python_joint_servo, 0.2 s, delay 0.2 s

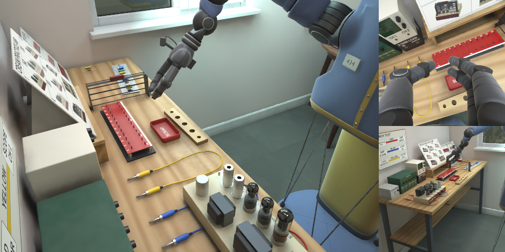R joints 133 45 -125 125 -62 -18 -83, 799 -255 206, 65 -2 -76, -30 -93 -23, 29, tips 0 -26 176, 15 25 178, -15 25 178. Torso joints 585. Base. Camera 1053 538 632, -35 -75 -57, -90 43 -1
arm.servo_j([2.314, 0.793, -2.180, 2.177, -1.085, -0.311, -1.450])
arm.gripper.move(0.029)
arm.move_thumb(0.000, -0.026, 0.176)
arm.move_index(0.015, 0.025, 0.178)
arm.move_middle(-0.015, 0.025, 0.178)
torso.move(0.585)
base.move(0.000, 0.000, 0.000)

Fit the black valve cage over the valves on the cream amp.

arm.servo_j([2.301, 0.855, -2.169, 1.971, -1.208, -0.029, -1.834])
arm.move_thumb(0.000, -0.027, 0.176)
torso.move(0.586)
